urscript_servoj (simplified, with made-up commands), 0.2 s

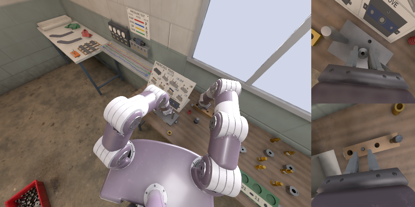R joints 3 62 13 83 -90 13 -61, 575 -272 91, 34 -25 -90, -58 -81 0, 28. L joints -26 37 65 60 -122 11 -38, 482 21 64, 43 -3 -90, -8 -100 0, 31. Torso joints 879. Base. Camera 13 14 892, 53 12 -84, 21 -98 0
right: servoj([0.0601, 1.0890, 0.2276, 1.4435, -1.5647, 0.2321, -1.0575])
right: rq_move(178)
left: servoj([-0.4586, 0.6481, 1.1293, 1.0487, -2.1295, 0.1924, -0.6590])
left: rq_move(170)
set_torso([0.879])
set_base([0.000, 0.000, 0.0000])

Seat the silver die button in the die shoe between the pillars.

right: servoj([0.0602, 1.0972, 0.2175, 1.4436, -1.5527, 0.2321, -1.0700])
left: servoj([-0.4560, 0.6848, 1.1386, 1.0033, -2.1409, 0.1905, -0.6497])
left: rq_move(207)
set_base([0.000, 0.000, 0.0001])
